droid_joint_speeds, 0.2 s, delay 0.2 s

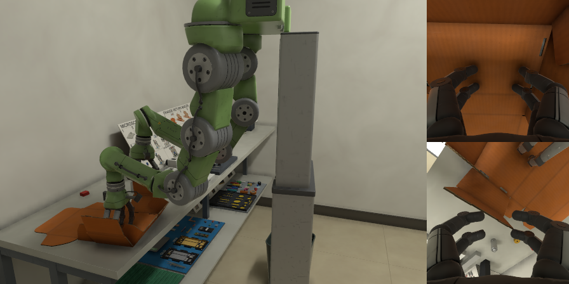R joints -6 -5 26 98 126 144 90, 474 -145 121, 13 6 -99, 75 64 14, 42, tips 19 -28 130, 18 30 131, -18 30 131, -18 -30 131. L joints -20 8 6 87 137 124 68, 462 53 16, 1 -1 -100, -1 100 -1, 71, tips 18 44 145, 18 -43 145, -18 -43 145, -18 35 145. Torso joints 740. Base. Camera -128 992 596, 25 -94 -25, -97 -25 -2

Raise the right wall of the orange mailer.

[-0.33, 0.15, -0.21, -0.04, 0.13, -0.24, 0.49, 0.65, 0.000, -0.010, 0.003, 0.000, 0.000, 0.000, 0.000, 0.000, 0.000, 0.000, 0.000, 0.000, 0.00, 0.00, 0.00, 0.00, 0.00, 0.00, 0.00, 0.56, 0.003, -0.004, 0.006, 0.000, 0.000, 0.000, 0.000, 0.000, 0.000, 0.000, 0.017, 0.000, 0.000, 0.000, 0.000, 0.00]
